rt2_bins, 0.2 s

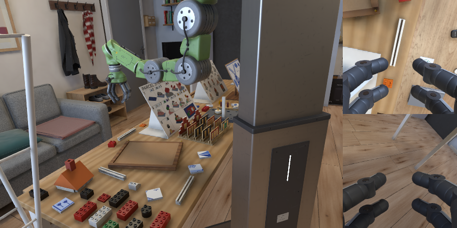R 322 -363 636, 88 -22 -42, 5 -84 55, 29, tips 18 -23 147, 18 22 147, -18 22 147, -18 -22 147. L 491 464 965, 2 -2 -100, 56 83 0, 27, tips 19 22 147, 18 -22 147, -18 -22 146, -18 22 146. Base. Camera -685 506 1278, 91 -24 -34, -28 -96 -7

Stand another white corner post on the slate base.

0 128 128 128 128 128 128 195 128 128 128 128 128 128 128 128 128 128 128 128 110 147 88 132 136 109 199 128 128 128 128 128 128 128 128 128 128 128 128 128 128 128
